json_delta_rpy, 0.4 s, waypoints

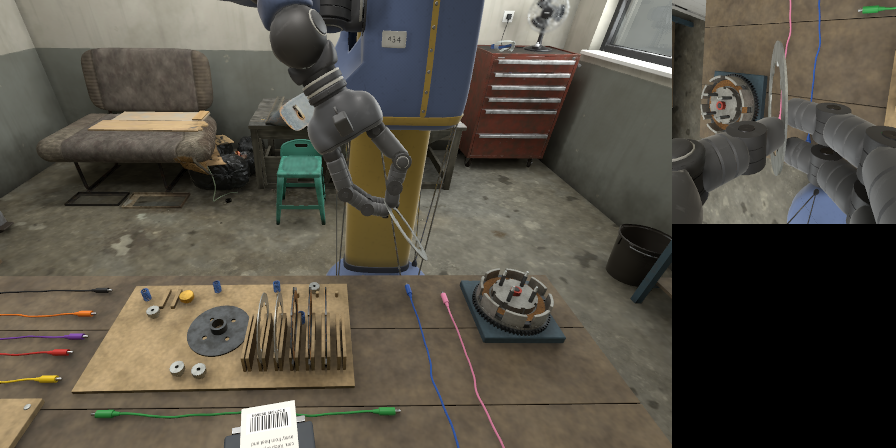R 751 -120 298, 20 51 -84, 8 -86 -50, 0, tips 0 -9 174, 15 8 178, -15 8 178. Base. Camera 1228 -190 579, -82 -1 -57, -2 100 1

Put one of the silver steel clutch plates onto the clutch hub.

{"arm": {"position": {"x": -22.0, "y": 131.7, "z": -59.8}, "rotation": {"roll": 21.3, "pitch": 5.8, "yaw": 4.4}, "thumb": {"thumb_x": 0.0, "thumb_y": 23.0, "thumb_z": -12.0}, "index": {"index_x": 0.0, "index_y": -21.0, "index_z": -11.0}, "middle": {"middle_x": 0.0, "middle_y": -21.0, "middle_z": -11.0}}}
